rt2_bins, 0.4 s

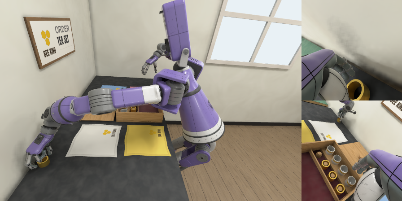R 365 -260 283, 0 0 -100, 53 85 0, 96, tips 15 -12 123, 21 106 124, 4 106 125, -13 107 122. L 557 555 37, 0 0 -100, 1 -100 0, 59, tips 15 -10 125, 24 -84 125, 6 -84 125, -10 -40 66. Base. Camera -37 785 648, 29 -82 -49, -92 -38 10

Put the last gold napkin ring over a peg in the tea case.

0 128 128 128 128 128 128 0 128 128 128 128 128 128 128 128 128 128 128 128 128 128 124 128 128 130 97 128 128 128 128 128 128 128 128 128 128 128 128 128 128 128
